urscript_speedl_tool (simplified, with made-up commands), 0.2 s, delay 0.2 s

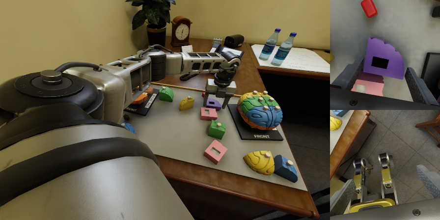R 307 127 -64, 0 100 0, 58 0 -81, 110. L 229 442 478, 0 100 0, 98 0 -19, 75. Base. Head 54 45. Camera 1230, 0 71 71, 100 0 0

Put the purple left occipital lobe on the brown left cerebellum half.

right: speedl(in_tool([0.000, 0.000, 0.000, 0.00, 0.00, 0.00]), a=5)
right: rq_move(0)
left: speedl(in_tool([0.001, 0.001, -0.002, 0.00, 0.00, 0.00]), a=5)
left: rq_move(123)
set_base([0.000, 0.000, 0.00])
set_head([0.00, 0.00])
